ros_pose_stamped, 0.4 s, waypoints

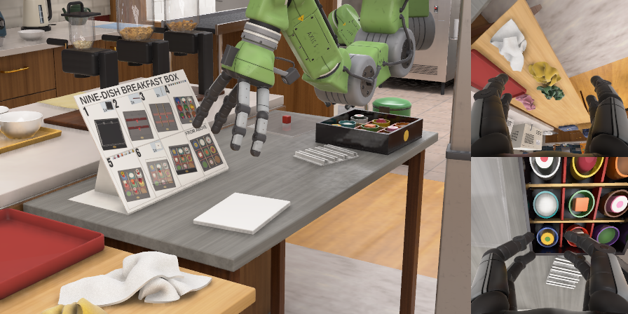R 292 -553 121, 0 0 -100, -95 30 -1, 48, tips 18 -32 147, 18 32 147, -18 33 146, -18 -33 146. L 253 633 322, 27 26 -93, -69 72 0, 126, tips 18 74 147, 18 -74 147, -18 -74 147, -18 74 147. Base. Camera -146 1785 642, 30 -91 -28, -95 -31 0
right_pose: {position: {x: 0.2917, y: -0.5526, z: 0.1210}, orientation: {x: -0.593, y: 0.805, z: -0.002, w: 0.001}}
right_gripper: {position: 0.0484}
right_thumb: {thumb_x: 0.0184, thumb_y: -0.0321, thumb_z: 0.1466}
right_index: {index_x: 0.0184, index_y: 0.0323, index_z: 0.1467}
right_middle: {middle_x: -0.0184, middle_y: 0.0325, middle_z: 0.1464}
right_ring: {ring_x: -0.0184, ring_y: -0.0326, ring_z: 0.1464}
left_pose: {position: {x: 0.2533, y: 0.6333, z: 0.3221}, orientation: {x: -0.368, y: 0.910, z: 0.070, w: 0.179}}
left_gripper: {position: 0.1261}
left_thumb: {thumb_x: 0.0184, thumb_y: 0.0740, thumb_z: 0.1466}
left_index: {index_x: 0.0184, index_y: -0.0741, index_z: 0.1465}
left_middle: {middle_x: -0.0184, middle_y: -0.0741, middle_z: 0.1465}
left_ring: {ring_x: -0.0184, ring_y: 0.0741, ring_z: 0.1465}
base: {forward: 0.0000, left: 0.0000, turn_left: 0.000}

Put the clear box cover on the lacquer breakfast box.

right_pose: {position: {x: 0.2939, y: -0.5542, z: 0.1195}, orientation: {x: -0.593, y: 0.805, z: 0.000, w: -0.001}}
right_gripper: {position: 0.0487}
right_thumb: {thumb_x: 0.0184, thumb_y: -0.0322, thumb_z: 0.1466}
right_index: {index_x: 0.0184, index_y: 0.0317, index_z: 0.1461}
right_middle: {middle_x: -0.0184, middle_y: 0.0327, middle_z: 0.1462}
right_ring: {ring_x: -0.0184, ring_y: -0.0322, ring_z: 0.1463}
left_pose: {position: {x: 0.2558, y: 0.6317, z: 0.3224}, orientation: {x: -0.361, y: 0.913, z: 0.069, w: 0.177}}
base: {forward: 0.0765, left: -0.0208, turn_left: 0.001}
